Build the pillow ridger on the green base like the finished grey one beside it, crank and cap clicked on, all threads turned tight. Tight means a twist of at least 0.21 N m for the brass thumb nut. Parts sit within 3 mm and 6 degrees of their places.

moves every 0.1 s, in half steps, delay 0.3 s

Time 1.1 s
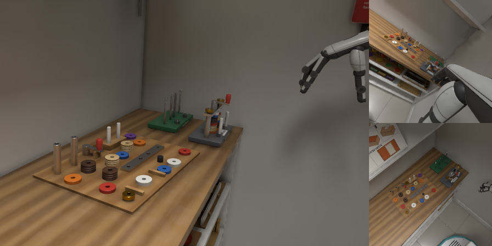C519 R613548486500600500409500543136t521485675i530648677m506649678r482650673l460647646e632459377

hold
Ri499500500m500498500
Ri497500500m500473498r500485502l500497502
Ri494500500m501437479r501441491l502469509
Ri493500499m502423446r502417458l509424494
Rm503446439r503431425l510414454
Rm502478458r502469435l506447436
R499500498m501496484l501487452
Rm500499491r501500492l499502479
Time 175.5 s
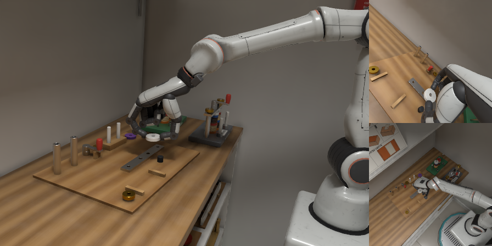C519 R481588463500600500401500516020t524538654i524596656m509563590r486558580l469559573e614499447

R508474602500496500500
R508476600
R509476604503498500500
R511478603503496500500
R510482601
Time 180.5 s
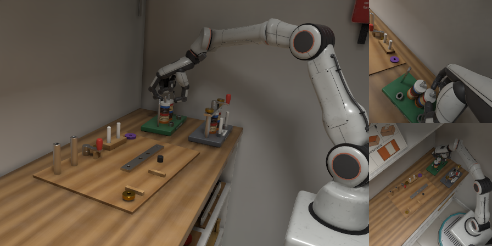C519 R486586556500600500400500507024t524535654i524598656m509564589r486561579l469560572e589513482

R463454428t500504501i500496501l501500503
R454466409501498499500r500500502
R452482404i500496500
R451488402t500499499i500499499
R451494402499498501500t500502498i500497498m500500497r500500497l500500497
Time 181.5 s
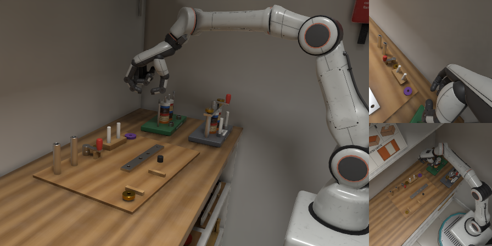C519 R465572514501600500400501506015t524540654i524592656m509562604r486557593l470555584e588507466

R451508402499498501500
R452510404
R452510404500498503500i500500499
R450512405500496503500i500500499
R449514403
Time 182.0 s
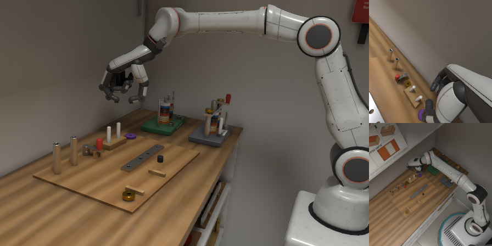C519 R452574489501600500400501504013t524542654i525592657m509561605r486557594l470555584e583508460

R450516405
R453516405499498501500
R457516412
R465516430
R475514447
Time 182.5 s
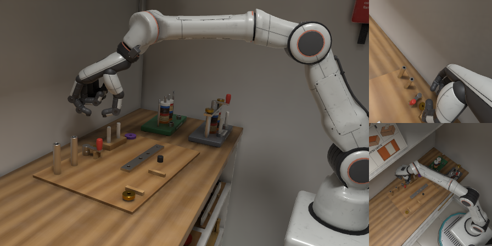C519 R438578462501600501400501502013t524542654i525592656m509561605r486557594l470555584e574512454

R488510471
R494508487
hold
hold
R504496502
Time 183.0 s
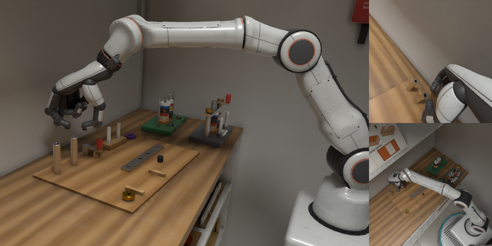C519 R430582447501600501400501502013t524542654i525592656m509561605r486557593l470555584e567517448

hold
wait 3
R503496503
hold
R503498503
hold
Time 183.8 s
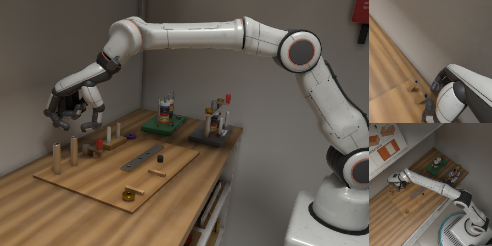C519 R430583447500600500400500502013t524542654i525592656m509561605r486557594l470555584e566517448

hold
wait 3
R500508497
R496520493
R498530494
R501532499
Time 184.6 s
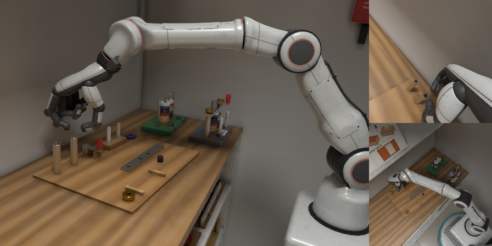C519 R430583447500600500400500502013t524542654i525592656m509561605r486557594l470555584e566517448

R503526500
R503516500
R503506500
hold
hold
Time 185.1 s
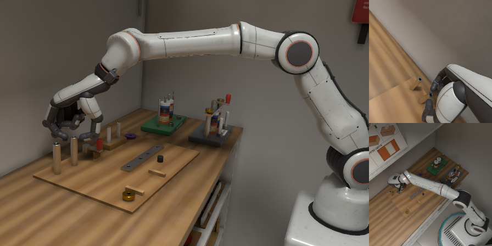C519 R429591446500600500400500502013t524542654i525592656m509561605r486557594l470555584e565518448

hold
Rt500504500i500495500
hold
hold
Rt500502500i500495500
Rt500502500
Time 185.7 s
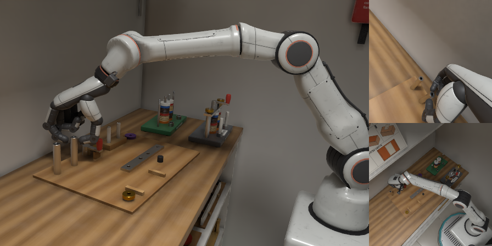C519 R429592446500600500400500502010t524544654i525590656m509561605r486557594l470555584e565518448

Ri500495500
Rt500503500i501495500
Rt500499500i500499499
Rt501502499i501497498m500500498r500500498l500500499
Rt501506497i501495496m500499495r500500496l500500496
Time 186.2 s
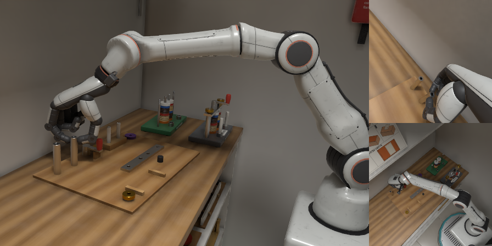C519 R429592446500600500400500502004t524547654i525584657m509561605r486557594l470555584e565518448

R503490503t501507497i501494497r500500496l501500496
R503472503t501507498i501493498m500500495r500500496l501501496
R509452510m500500495r500500496l501501496
R520438528t501507498r500501496
R531432550500498500500m500500496r500501496l500501497
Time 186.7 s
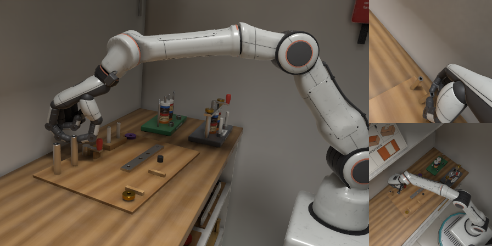C519 R429591446500600500400500502002t524548654i526582656m509561600r486557589l470556581e565518448

R540436563500496500500m500500496r500501496l500501497
R547444574499496499500
R549448579499496499500m500501496r500501497l500501497
R550456581500494500500
R552460582500494500500m500502498r499502498l500501498
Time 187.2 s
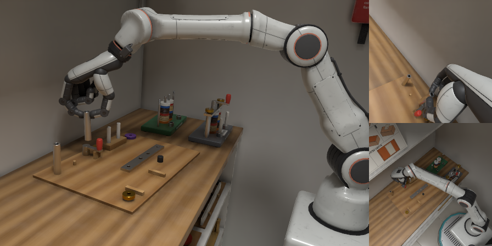C519 R436575458500600500400500500002t524548654i526582657m509561593r486558583l470558575e571514451

R554462585499496499500
R554466585500496497500m500502499r499502499l500501499
R553472587500494497500
R553474587500494497500
R554478588500494497500
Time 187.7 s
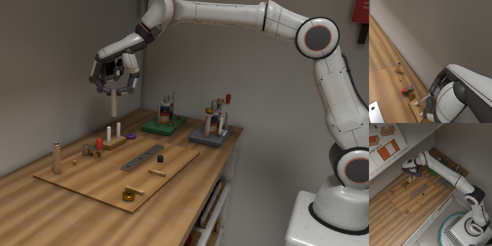C519 R449564480499600500400499495003t524548654i526582657m509563590r486559580l469559573e581509458

R556480587500494500500
R556482590500496500500
R554486588500496497500
R554492588500496497500
R552498582
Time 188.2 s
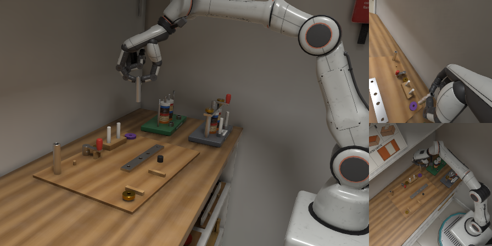C519 R463557504499600500401499489003t524548654i526582657m509564589r485560580l469560572e587508464

R545502572500498500500
R534508553
R523510535
R512508516
R505506506
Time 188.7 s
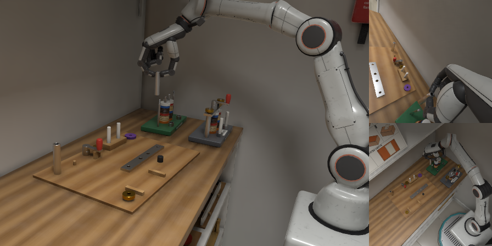C519 R476557527499600500401499486003t524548654i526582657m509564589r485560580l469560572e589509472

hold
R503500500501500499500
hold
hold
hold
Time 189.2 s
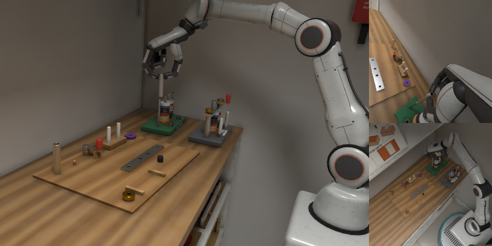C519 R479559531499600500401499486003t524548654i526582657m509564589r485560580l469560572e589509474

R502498496
hold
R502498496
hold
hold
hold
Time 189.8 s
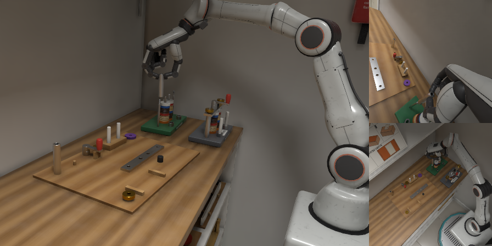C519 R479559530500600500401500486003t524548654i526582657m509564589r485560580l469560572e589509474

hold
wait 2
R500504500498500504500
R499510501497500505500
R501512501
R503510500
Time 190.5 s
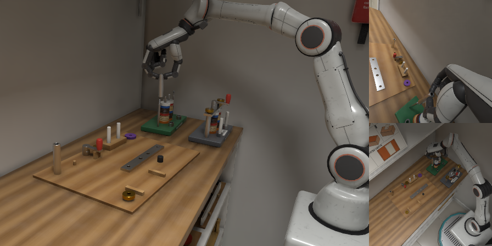C519 R479559530500600500401500486003t524548654i526582657m509564589r485560580l469560572e589509474

R503510500
R503510500
hold
hold
hold
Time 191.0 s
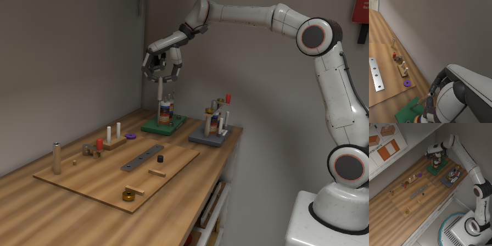C519 R478562530498600499401497486003t524548654i526582657m509564589r485560580l469560572e590509474

R501512499
R501528499
R501544499
R501552499
R501556499
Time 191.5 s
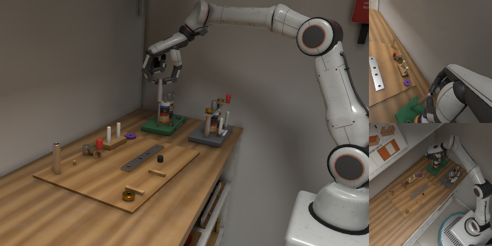C519 R478564530498600499401497486003t524548654i526582657m509564589r485560580l469560572e590509473

R503556500
R503558500
R501550499
R501536499
R500524500t501505498i500495497r500501499
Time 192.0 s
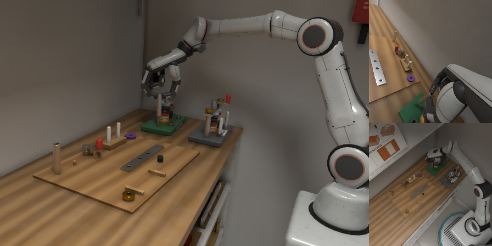C519 R478580530498600499401498486003t525548654i526582657m509564589r485560580l469560572e590509474

R501512499t500502499i500498499
Rt500499500i500501500r500499500
R501500499t500499500i500502500r500499500
Rt500498500i500502500
Rt500498500i500503500
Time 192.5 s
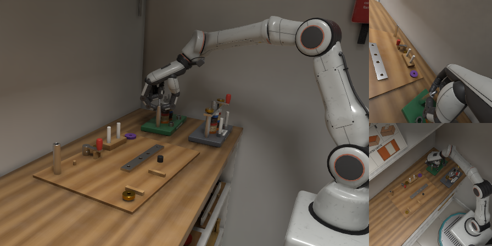C519 R478588530497600499401497486004t525547654i526581656m509564589r486561579l469560572e590509474

R501494499t500496500i499504500
R503478500
R501460499t500499500i499503500m500499505r500499502l501498503
R500444497t500498500i500505500m500499508r500498509l500498505
R496438490t500499500m500499508l501497508
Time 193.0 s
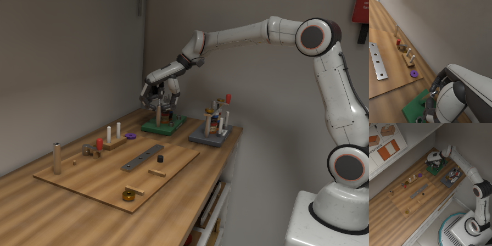C519 R478588530498600499401498486011t524543654i525586657m509564589r486560580l469560572e590509474

R484444466m500500508r500499505l501498507
R467460439500502500500m500499507r500500503l501500504
R455474419500506500500m500499506r500500503l501500502
R450482408500508500500r500500503l500500503
R450490405501508499500m500500502r500500503
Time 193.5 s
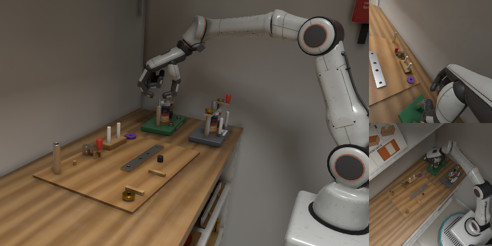C519 R476575527497600499401497487015t524541654i525592657m509563599r486558588l469556580e590508472

R448496405500510500500r500500503l500500502
R449500406500510500500
R450502405501510501500
R450504405501512501500
R449506403500512500500
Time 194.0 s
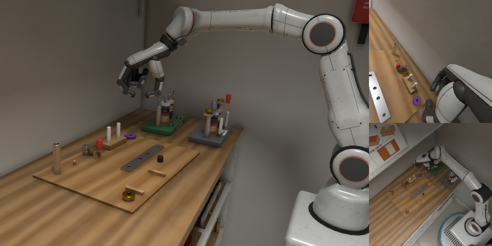C519 R462571502499600499400499494014t524541654i525592657m509562605r486558593l469556584e589506463

R449508406499510501500
R447508408500510503500
R449510406501512501500
R449512406500510500500
R449514406500510500500
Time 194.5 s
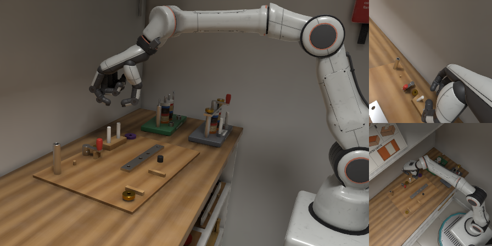C519 R448573476500600500400500505014t524541654i525592657m509562605r486558594l469556584e583508456

R452514409500510500500
R450516408500508503500
R454518415500506503500
R466518434
R476516455499502501500
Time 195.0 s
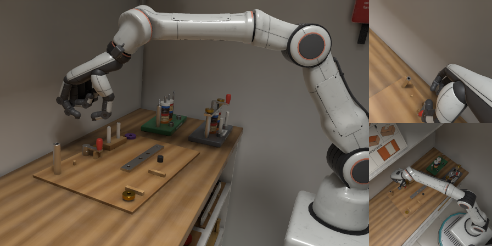C519 R434577450501600500401501516014t524541654i525592657m509562605r486558594l469556584e570515448

R487512474
R495508488
hold
hold
hold
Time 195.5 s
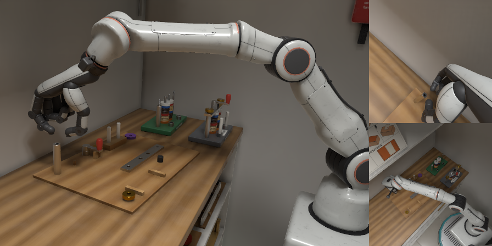C519 R424582433501600500402501519014t524541654i525592657m509562605r486558594l469556584e561523441

hold
hold
R503498503
hold
hold
hold
